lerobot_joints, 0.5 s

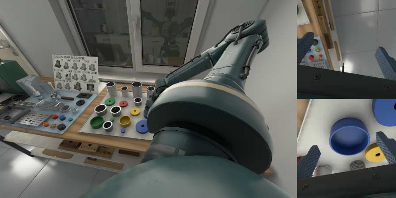R joints 34 116 -70 135 66 -43 58, 261 -455 70, 24 -11 -96, 36 93 -1, 100. L joints 121 13 -99 73 -60 97 -121, 480 31 352, 0 0 -100, 0 100 0, 110. Torso joints 319. Base. Head -60 40. Camera 72 -73 517, 38 -66 -64, -87 -50 0
{"right_j1.pos": 33.8, "right_j2.pos": 116.1, "right_j3.pos": -69.6, "right_j4.pos": 134.6, "right_j5.pos": 66.0, "right_j6.pos": -42.9, "right_j7.pos": 57.7, "right_grip.pos": 91, "left_j1.pos": 121.3, "left_j2.pos": 12.6, "left_j3.pos": -99.1, "left_j4.pos": 72.6, "left_j5.pos": -60.4, "left_j6.pos": 97.4, "left_j7.pos": -120.6, "left_grip.pos": 100, "t1.pos": 319.5, "forward.pos": 0.0, "left.pos": 0.0, "turn_left.pos": 0.0, "pan.pos": -59.9, "tilt.pos": 40.1}

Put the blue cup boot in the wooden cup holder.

{"right_j1.pos": 33.0, "right_j2.pos": 111.2, "right_j3.pos": -68.0, "right_j4.pos": 130.3, "right_j5.pos": 65.8, "right_j6.pos": -44.6, "right_j7.pos": 57.4, "right_grip.pos": 91, "left_j1.pos": 121.3, "left_j2.pos": 12.7, "left_j3.pos": -99.1, "left_j4.pos": 72.6, "left_j5.pos": -60.3, "left_j6.pos": 97.4, "left_j7.pos": -120.5, "left_grip.pos": 100, "t1.pos": 319.4, "forward.pos": 0.0, "left.pos": 0.1, "turn_left.pos": 0.0, "pan.pos": -59.9, "tilt.pos": 40.0}
